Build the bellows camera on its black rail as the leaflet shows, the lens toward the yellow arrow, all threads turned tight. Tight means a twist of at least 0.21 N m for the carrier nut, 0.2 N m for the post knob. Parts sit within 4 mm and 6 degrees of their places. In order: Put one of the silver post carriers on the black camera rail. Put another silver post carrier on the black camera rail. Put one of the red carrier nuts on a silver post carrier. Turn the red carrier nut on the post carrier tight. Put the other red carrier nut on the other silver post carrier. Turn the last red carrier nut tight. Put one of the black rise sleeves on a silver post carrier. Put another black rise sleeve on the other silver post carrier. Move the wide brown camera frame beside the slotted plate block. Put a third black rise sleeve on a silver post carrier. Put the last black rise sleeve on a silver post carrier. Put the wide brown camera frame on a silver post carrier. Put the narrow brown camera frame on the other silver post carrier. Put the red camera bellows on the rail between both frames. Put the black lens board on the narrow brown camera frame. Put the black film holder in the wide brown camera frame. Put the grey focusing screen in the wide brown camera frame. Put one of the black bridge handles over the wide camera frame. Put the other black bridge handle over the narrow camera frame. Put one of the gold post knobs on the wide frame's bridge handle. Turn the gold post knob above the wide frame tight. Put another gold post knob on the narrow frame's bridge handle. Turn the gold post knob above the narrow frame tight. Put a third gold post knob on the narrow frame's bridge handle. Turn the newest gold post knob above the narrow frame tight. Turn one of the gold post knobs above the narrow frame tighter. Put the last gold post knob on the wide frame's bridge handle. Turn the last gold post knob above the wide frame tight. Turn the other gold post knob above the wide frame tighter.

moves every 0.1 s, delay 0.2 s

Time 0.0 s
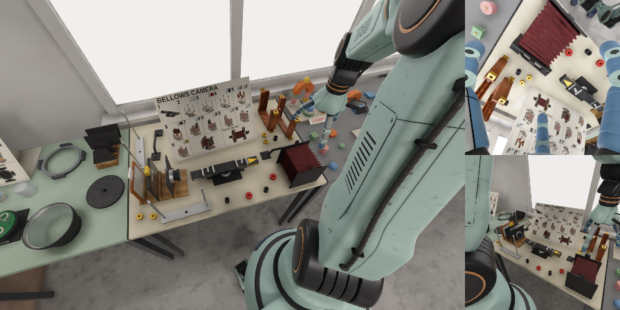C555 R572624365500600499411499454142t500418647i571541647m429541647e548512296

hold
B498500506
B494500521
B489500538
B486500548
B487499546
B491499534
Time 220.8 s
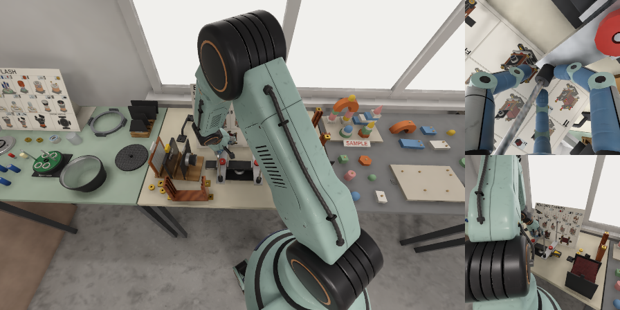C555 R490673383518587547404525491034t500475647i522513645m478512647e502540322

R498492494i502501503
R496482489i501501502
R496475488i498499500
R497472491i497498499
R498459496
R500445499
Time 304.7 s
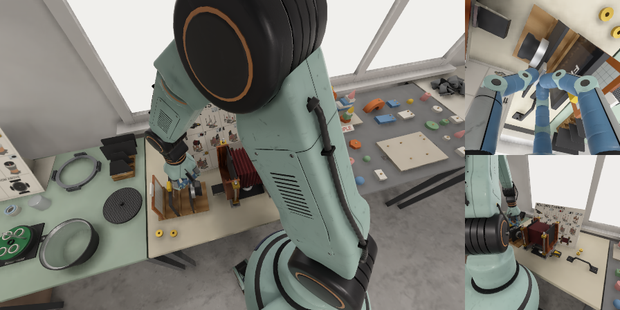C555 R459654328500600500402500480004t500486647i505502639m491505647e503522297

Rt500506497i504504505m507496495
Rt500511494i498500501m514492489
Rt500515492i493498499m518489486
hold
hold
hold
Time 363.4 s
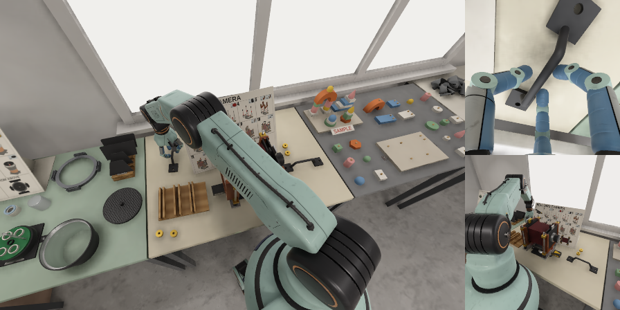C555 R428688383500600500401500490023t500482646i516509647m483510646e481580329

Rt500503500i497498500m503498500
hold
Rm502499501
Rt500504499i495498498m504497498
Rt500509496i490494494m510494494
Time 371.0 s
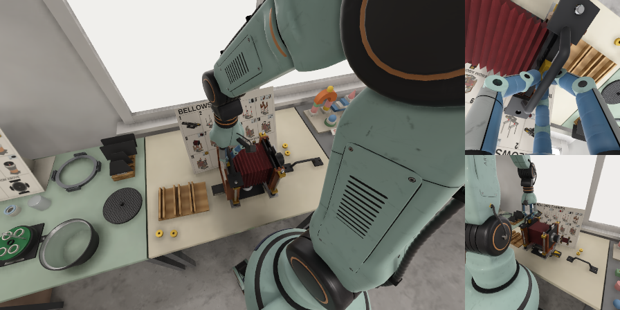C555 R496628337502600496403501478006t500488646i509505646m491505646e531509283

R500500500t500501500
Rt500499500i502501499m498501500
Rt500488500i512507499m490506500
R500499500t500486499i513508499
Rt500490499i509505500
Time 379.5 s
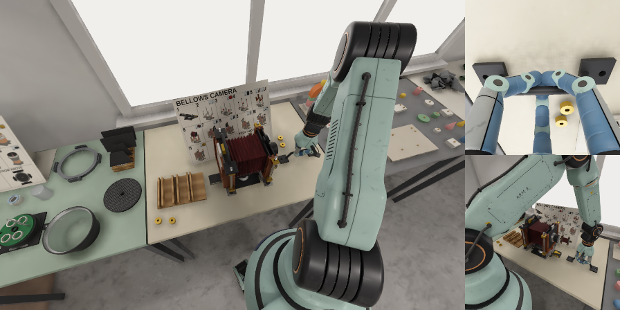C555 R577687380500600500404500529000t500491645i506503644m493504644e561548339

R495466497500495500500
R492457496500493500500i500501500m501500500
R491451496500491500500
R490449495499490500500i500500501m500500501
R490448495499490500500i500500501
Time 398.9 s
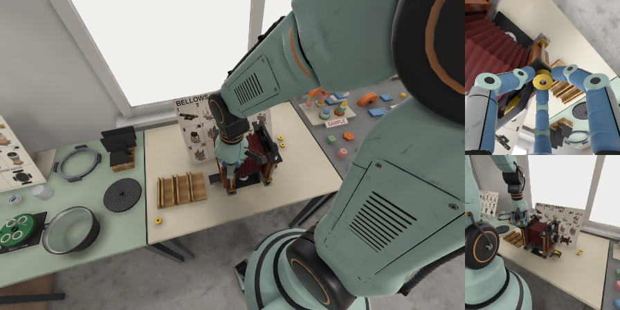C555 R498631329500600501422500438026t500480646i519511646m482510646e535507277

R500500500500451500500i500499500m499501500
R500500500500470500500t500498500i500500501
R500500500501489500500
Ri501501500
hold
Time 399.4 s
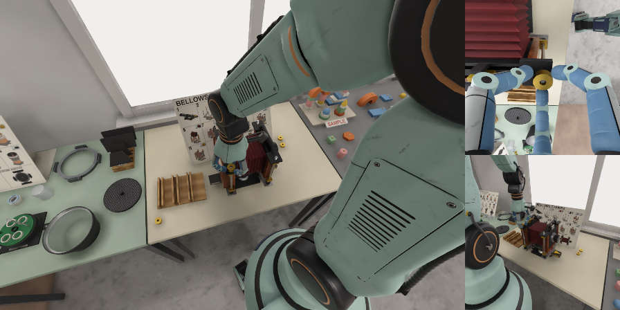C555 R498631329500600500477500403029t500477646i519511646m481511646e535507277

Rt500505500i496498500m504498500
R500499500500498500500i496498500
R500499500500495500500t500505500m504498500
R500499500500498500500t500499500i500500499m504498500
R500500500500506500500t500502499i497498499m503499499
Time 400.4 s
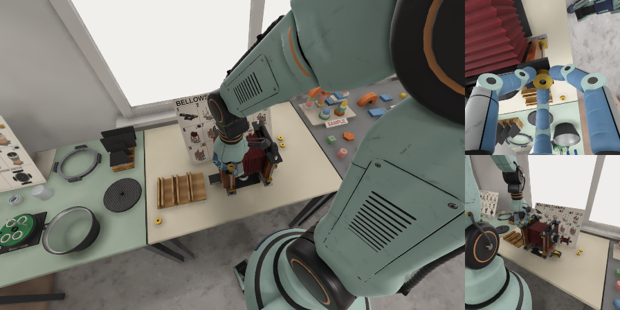C555 R498630329500600500435500424020t500482646i517508646m485510646e535507276

R500500500499547500500t500512494i484494492m514490491
R499500500500529501500i483493491m515489490
R499500500500510500500m515490491
hold
Rt500510495i485496493m513491493
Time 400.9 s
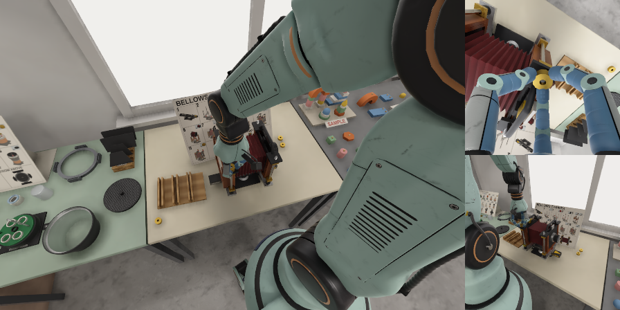C555 R498630329500600501402500478019t500483646i516508646m485509646e535507276

R500499500500500501500t500506497i491498496m508495496
R500499500500504501500t500502499i497499499m503498499
Rt500499500i501500500m499501500
R500500500500483499500t500497500i502501500m498501500
R500500500500460499500t500497500i502502500m497501500
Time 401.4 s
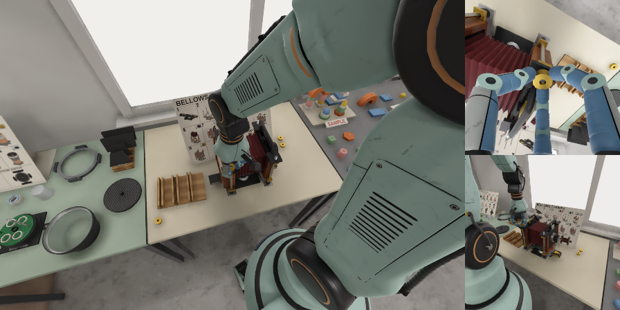C555 R498630329499600500402500482021t500482646i517508646m484509647e535507276

R500500500500449500500
R500500500501448500500
R500500500501448499500t500499500m499501500
R500500500500450499500
R500500500500469500500t500499500i500501500m499501500
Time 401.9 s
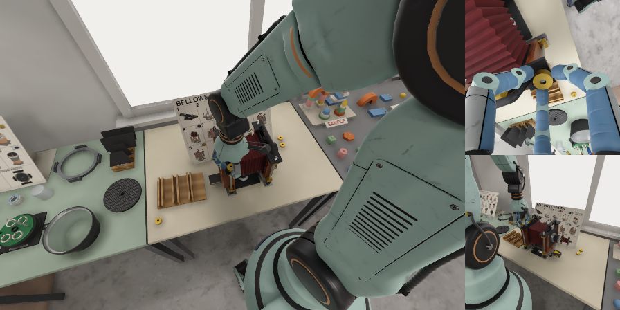C555 R498630329500600501443500418028t500478646i519510646m481511647e535507276

hold
hold
R500500500500500500500
Ri501500500
hold
Rt500505500i496498500m505497500
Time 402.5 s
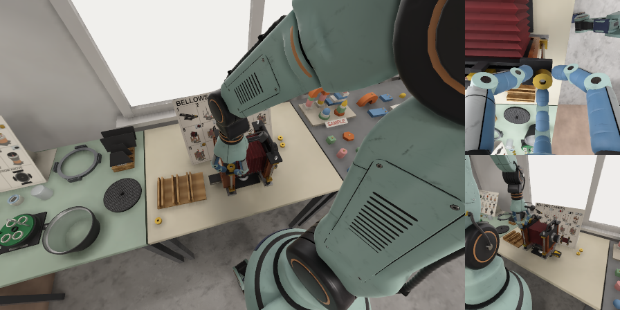C555 R498630329500600500478500403030t500477646i520511646m480512647e535507276

R500500500500497500500
R500500500500495500500t500505500i496498500m505497500
R500500500500498500500t500500501i496498500m501500499
R500501500500506500500t500504498i494497497m507496496
R500501500500524500500t500509495i489493493m513493493
R500500500500541500500
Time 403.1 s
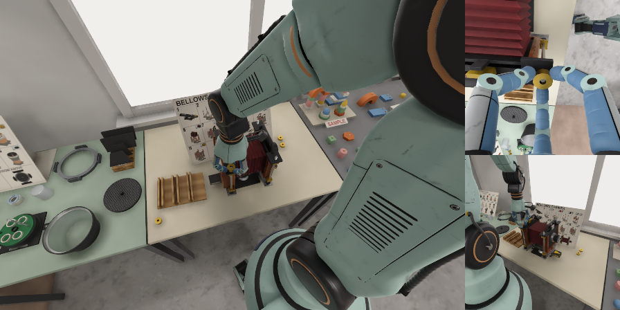C555 R498630329500600500480500402023t500481647i516510647m483510647e535507276

R500500500500548500500t500509496i488494494m512493494
R500499500499550501500t500510495i486493493m513492493
R500499500499550501500t500511495i485493492m514491492
R500499500500547500500t500512495i484492492m515491492
R500499499500529500500
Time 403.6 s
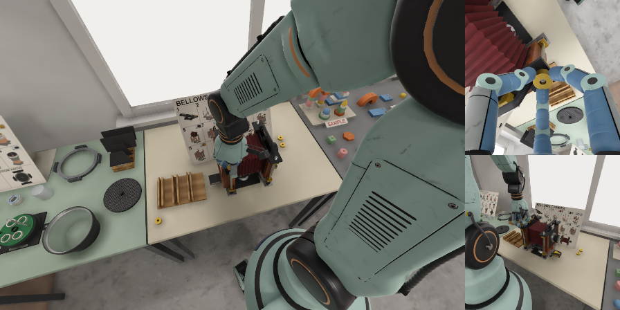C555 R498631329500600500416500446020t500482646i516508646m485509646e535507277

hold
Rt500510495i487494493m513493493
R500499500500500500500t500512494i485493492m514492492
R500500500500501500500t500507497i490496496m509495496
R500500500500504500500t500502499i497498499m503498499
Rt500499500i501500500m499500500
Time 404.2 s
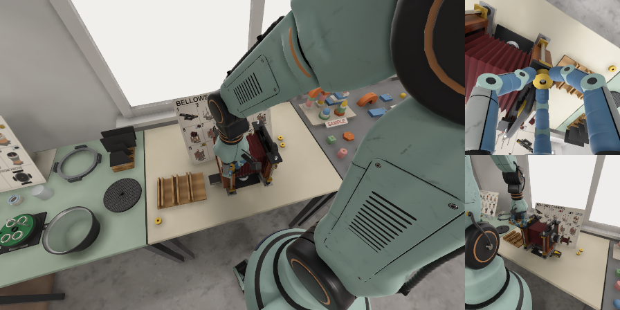C555 R498631329500600500402500478020t500482646i516509646m485508646e535507277

R500500500500483500500t500497500i502501500m497501500
R500500499500460500500t500497500i502502500m497501500
R500500499500450500500
R500500500501448499500
R500500501501447499500t500499500m499501500
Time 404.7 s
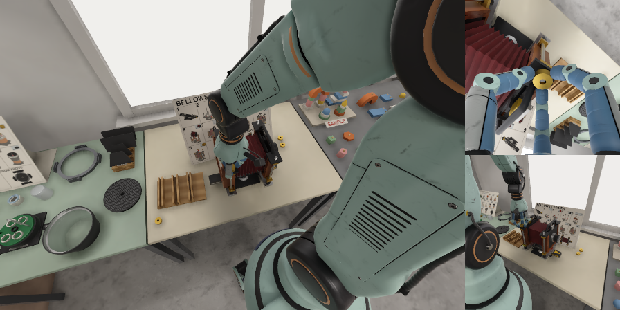C555 R498630329500600500411500454026t500479646i518510647m482510647e535507277

R500500500500451499500
R500500500500470500500i501501500m499501500
hold
R500500500500498500500
hold
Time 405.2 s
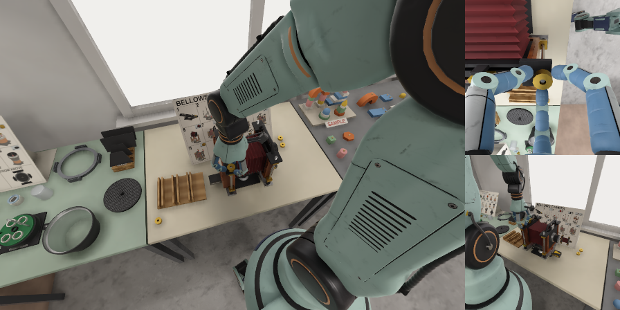C555 R498630329500600500477500403029t500478646i520511647m480511647e535507277

R500500500
Rt500504500i496498500m505498500
R500500500500498500500
R500500500500495500500t500504500i496497500m505498500
R500499500500498500500t500504500i499500500
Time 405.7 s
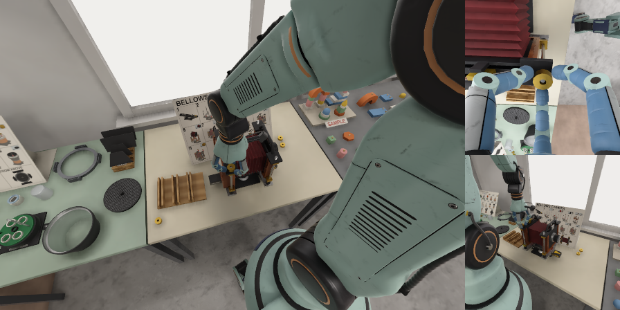C555 R498630329500600500479500402024t500480646i518510647m483510647e535507277

R500500500500506500500t500502499i496497498m504497498
R500500500500524500500t500507496i489494494m511494494
R500500500500541500500t500511494i483490491m516490490
R500500500500549501500i485492492m515490491
R500499500500550501500t500511495i484492491m515489491
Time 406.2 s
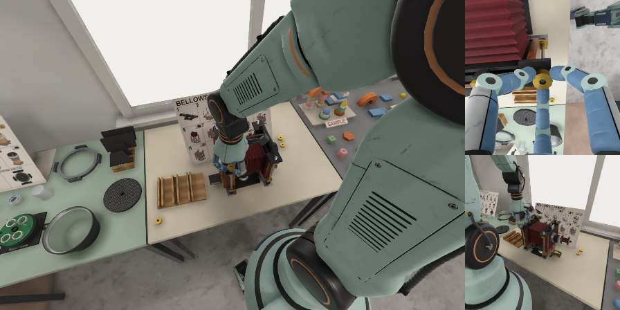C555 R498630329500600500458500409021t500482646i517509646m485510647e535507277

R500499500500550501500
R500499500499546501500
R500499500499529500500i484492492
hold
Rt500510496i487493494m512491493
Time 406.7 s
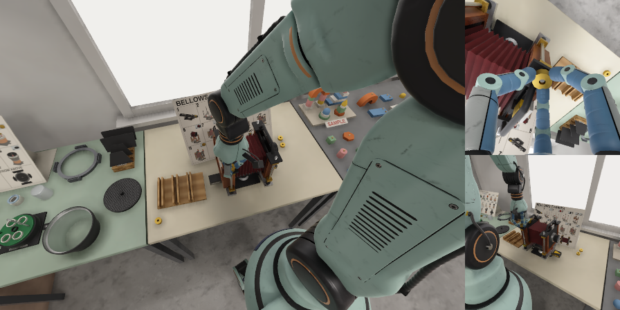C555 R498631329500600500403500475019t500482646i516509646m486509646e535507277

Rt500508497i490495495m509492495
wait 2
R501499500500505500500t500504498i495497497m505496497
Rt500501500i500499500m501500500
R500500500500483500500t500498500i502501500m498501500
R500500500501459500500t500496500i503502500m497501500
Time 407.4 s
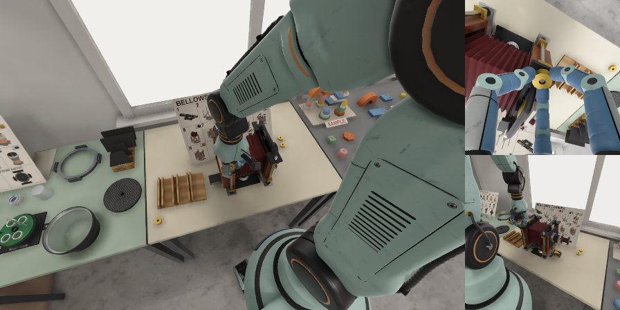C555 R498630329500600500402500481021t500482646i516509646m485509646e535507277

R500500500501449500500
R500500500500448499500i501500500
R500500500500448499500i501500500m498501500
R500500500500451500500
R500500500500469500500
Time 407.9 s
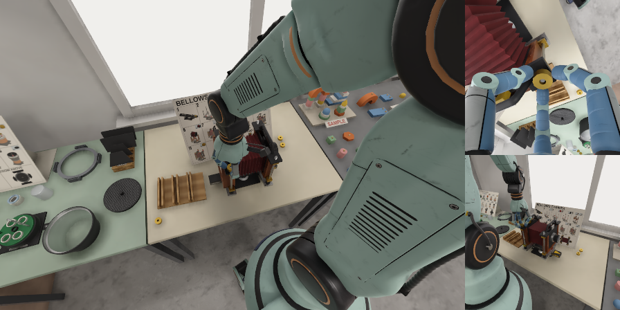C555 R498630329500600500436500423028t500478646i519511646m482511647e535507277

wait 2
R500500500500500500500
hold
Rt500499500
Rt500504500i496498500m504497500
R500500500500497500500
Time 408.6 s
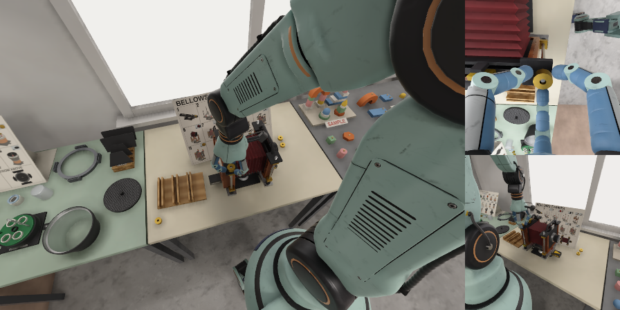C555 R498630329500600500478500403029t500478646i520511646m481512647e535507277

R500500500500495500500t500505500i496498500m504497500
R500500500500498500500t500499500i498499500m505497500
R500500500500506500500t500503499i496498498m504498498
R500500500500524500500t500508496i490494494m510495494
R500500500500541500500t500510496i488493494m512493493
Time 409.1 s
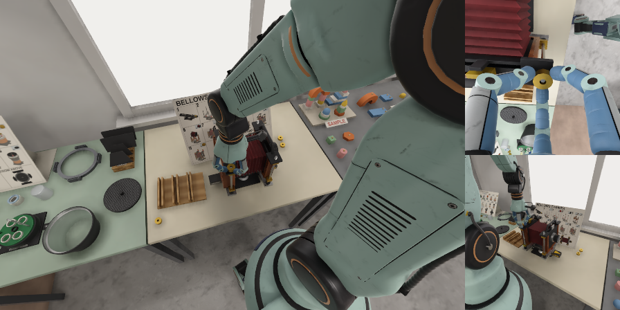C555 R498630329500600500480500402023t500480647i517510647m484509648e535507277

R500500500500548501500i488494494
R500499500500550501500t500510495i486494493m513492493
R500499500500550500500t500512495i484493492m514491492
R500500500499547500500m515490491
R500499500500530501500
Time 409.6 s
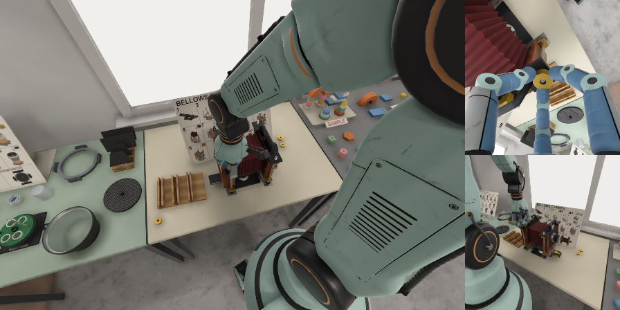C555 R498631329500600501416500446020t500482646i516508646m485509646e535507276

Rt500512494
R500499500500501500500
hold
R500499500500501500500t500509496i487495494m511492494
R500499500500504500500t500503499i496498498m504497498
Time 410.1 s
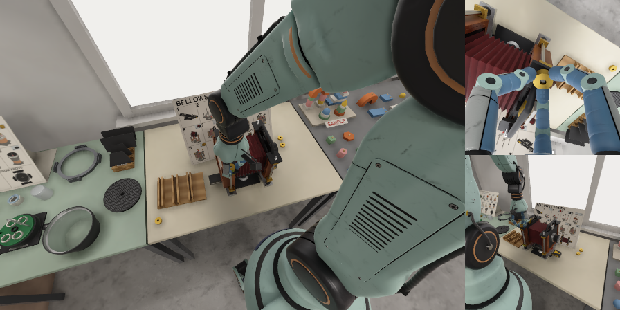C555 R498631329500600501402500478020t500482646i516508646m485509646e535507277

Rt500499500i501500500m499501500
R499500500500483500500t500497500i503501500m497501500
R500500500500460500500t500497500m497501500
R500500500500449499500i501501500
R500500499500447499500
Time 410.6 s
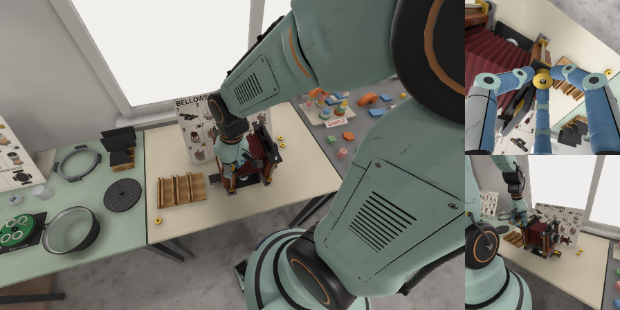C555 R498630329500600500407500463025t500479646i518509646m483510647e535507277

R500500499500448500500
R500500500501451500500m499501500
R500500500501469500500i501501500
R500500500500489500500t500499500m499501500
hold
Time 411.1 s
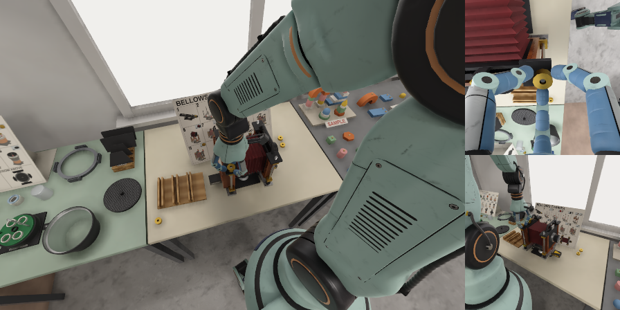C555 R498630329500600501474500403028t500478646i519510646m481511647e535507276

Ri500501500m499500500
Rt500504500i496498500m504497500
R500500500500497500500i496498500
R500500500500495500500t500505500i496498500m505497500
R500500500500498500500t500505500i500501500m501500500
R500500500500506500500t500502499i497498498m504498498
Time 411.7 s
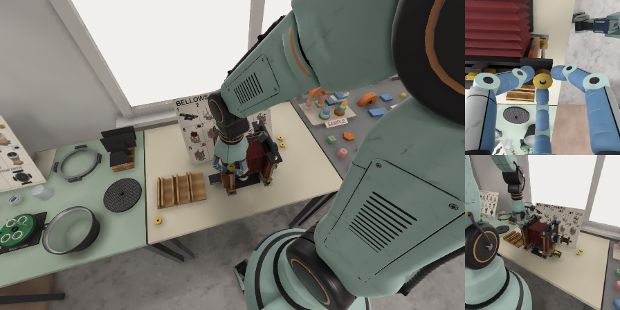C555 R498630329499600500481500402023t500481646i517510647m483510647e535507277

R500501500500524500500t500506496i490494495m511494494
R500501500500541500500t500510494i484491492m516490491
R501500500500548500500t500512494i483491491m516489490
R501500500499550501500i484492492m516490491
R500499500499551501500
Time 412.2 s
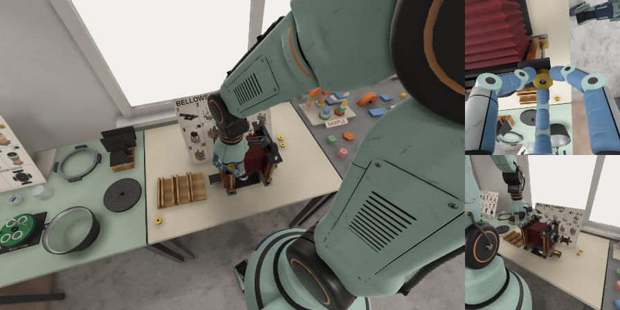C555 R498631329500600501443501418020t500483646i516509646m485509646e535507277

R500499500500547500500
R500500500500529500500
R500499499500510500500
R500499499500502500500
hold
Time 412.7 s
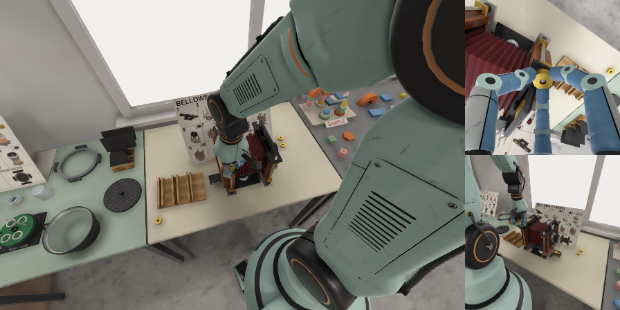C555 R498631329500600501403500477020t500483646i516509646m485509646e535507277

Rt500509496i488494494m512492494
R500500500500504500500t500503499i496498498m504497498
Rt500499500i501501500m499501500
R500500500500483500500t500497500i503502500m497502500
R500500500500460500500
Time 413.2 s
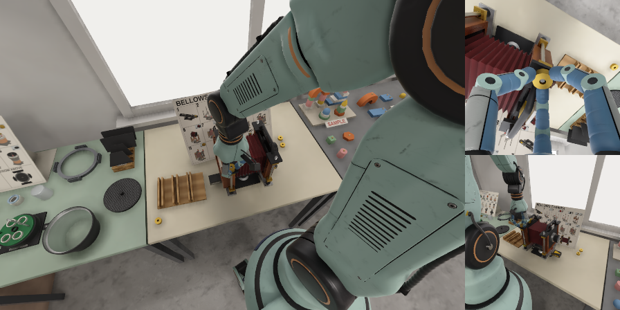C555 R498631329500600501402500482021t500482646i517509646m484509647e535507277

R500500500500450500500
R500500500500447499500
R500500500501447499500m499501500
R500500500501451500500t500499500m499501500
R501500500500470500500
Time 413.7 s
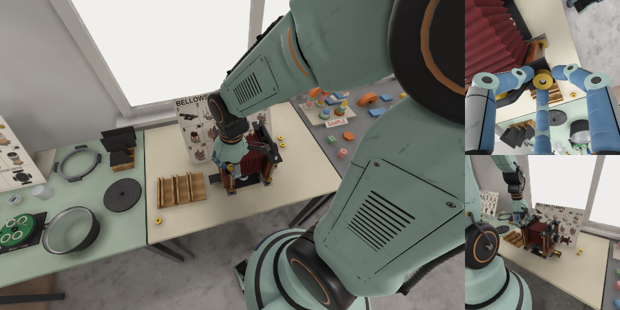C555 R498631329500600500444500417027t500479646i519511646m482511646e535507277

R501500500500490500500t500498501i501501501m499500500
hold
R499500500500500500500
Rt500505500i495498500m504498500
R500500500500497500500
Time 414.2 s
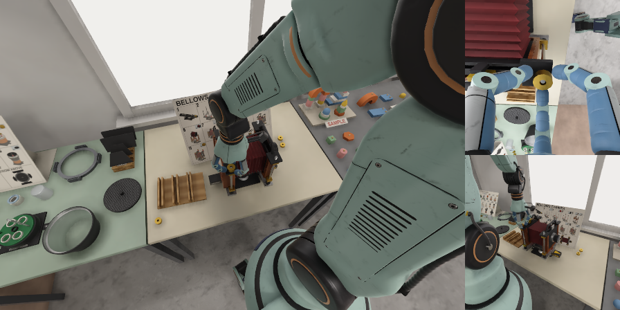C555 R498631329500600500478500403030t500477647i520511647m480511647e535507277

R500500500500495500500t500506500i495497500m504498500
R500499500500498500500t500501500i500500499m504497500
R500500500500506500500t500503498i496497497m504498498
R500500500500524500500t500508496i489493494m510494495
R500500500500541500500t500510495i486493493m511493493
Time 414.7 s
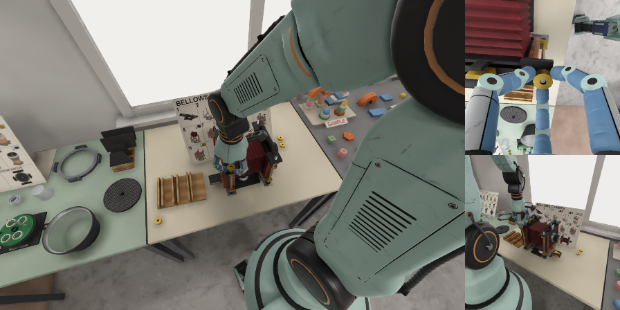C555 R498630329500600500480500402023t500481647i517510647m484510647e535507277

R500500500500548500500t500510496i486494494m511492494
R500499500500550501500t500511495i485494493m513491492
R500499500500551501500t500512495i483493492m514490492
R500499500499547501500t500512494i482493491m515490491
R499499500499529500500
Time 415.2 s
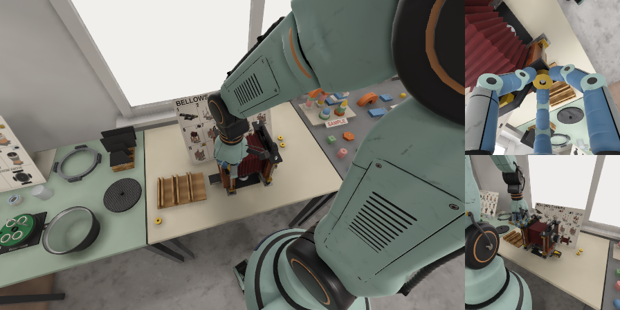C555 R498631329500600501416500445020t500483646i516508646m485509646e535507276

R499499501500510500500i483493492
hold
hold
R500499500500504500500t500506497i491497496m508495496
Rt500501500i500500499m501500500
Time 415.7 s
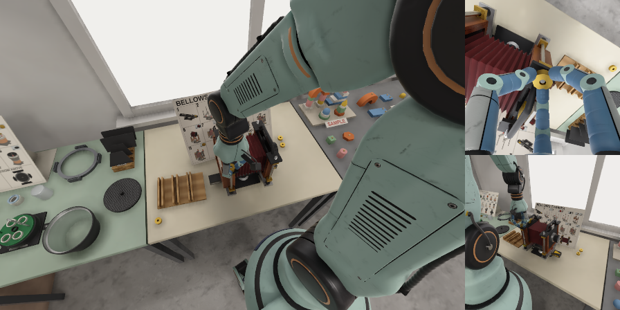C555 R498631329500600500402500479019t500483646i516508646m485509646e535507277

R500500500500483500500t500498500i502501500m498501500
R500500500500459500500t500496500i503502500m497502500
R500500500500449500500
R500500500501448499500
R500500500501447499500m499500500
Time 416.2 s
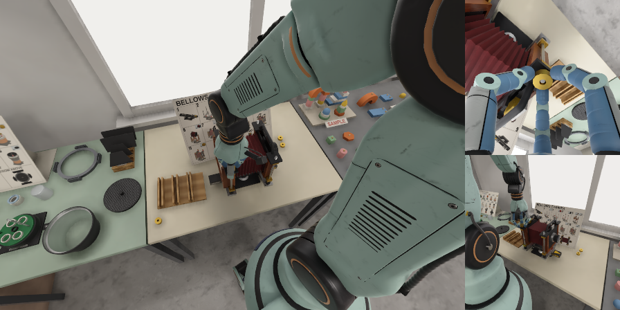C555 R498631329500600500416500446026t500479646i519510646m482511647e535507277

R500500500500451499500t500499500m499500500
R500500500500470500500i500501500
R500500500500489500500
hold
hold
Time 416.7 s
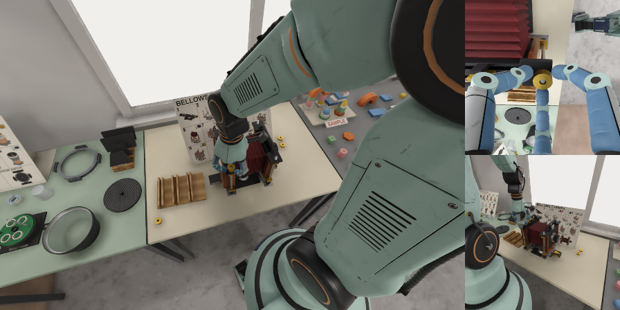C555 R498631329500600500477500403029t500477646i520511647m481511647e535507277

R500500500500498500500t500505500i496498500m504497500
R500500500500495500500
R500500500500498500500t500505500i496497500m505497500
R500500500500506500500t500499500i496497500m501500500
R500500500500524500500t500503499i496498498m505497498
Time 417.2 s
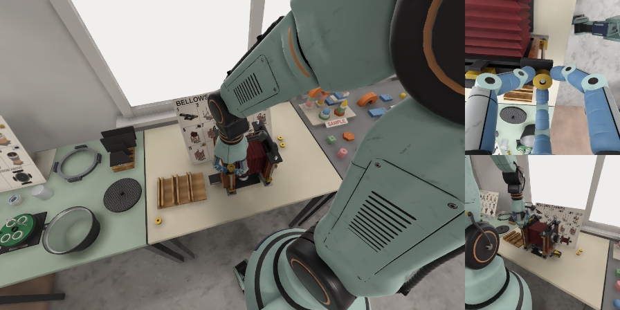C555 R498631329500600500482500402023t500481647i517510647m483510647e535507277

R500500500500541501500t500508496i490495494m511494494
R500500500500549501500t500513494i485493491m516490491
R500500500500550500500t500514494i483493491m516490491
R500500500499550500500
R500499500499547501500m515489491
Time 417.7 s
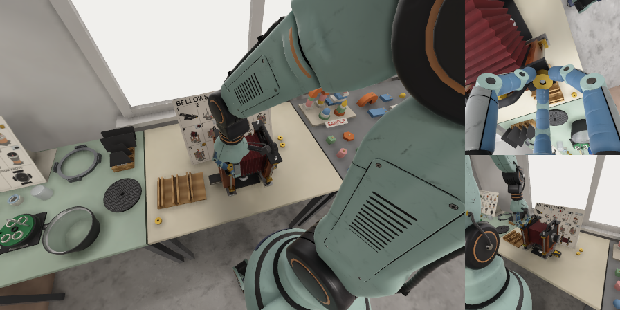C555 R498631329500600501428500431020t500482646i516508646m485509646e535507276

R499499500500529501500
R499500500500510500500t500512494
hold
R499499500500500500500
Rt500511495i485495493m513490492
